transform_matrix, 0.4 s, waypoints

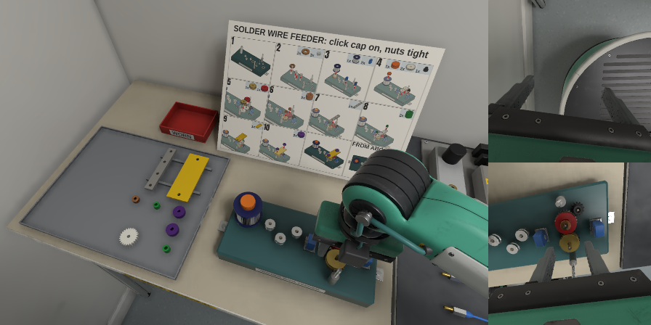R 456 -292 947, 0 0 -100, -10 -99 0, 48. L 185 246 433, 16 -1 -99, -20 -98 -2, 110. Camera 262 -185 1434, 58 16 -80, 22 -97 -3
right matrix: 0.995 -0.100 -0.001 0.456 -0.100 -0.995 0.002 -0.292 -0.001 -0.002 -1.000 0.947; gripper: 0.048
left matrix: 0.967 -0.199 0.156 0.185 -0.200 -0.980 -0.009 0.246 0.154 -0.023 -0.988 0.433; gripper: 0.110

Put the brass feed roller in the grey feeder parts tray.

right matrix: 0.995 -0.100 0.000 0.456 -0.100 -0.995 0.001 -0.292 0.000 -0.001 -1.000 0.922
left matrix: 0.967 -0.200 0.156 0.185 -0.201 -0.979 -0.009 0.246 0.154 -0.022 -0.988 0.433
